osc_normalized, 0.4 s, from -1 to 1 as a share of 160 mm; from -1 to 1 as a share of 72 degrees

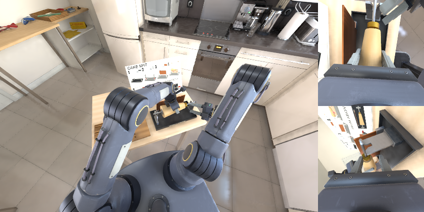R 372 -385 855, 74 61 -27, -34 0 -94, 48. L 406 -275 861, -1 -35 -94, -100 1 1, 60. Base. Camera 41 -28 1475, 55 -20 -81, -34 -94 0

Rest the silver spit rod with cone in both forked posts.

[0.020, 0.016, -0.006, 0.000, 0.000, 0.000, 0.13, 0.004, 0.000, -0.114, 0.000, 0.000, 0.000, 0.09, 0.000, 0.000, 0.000]
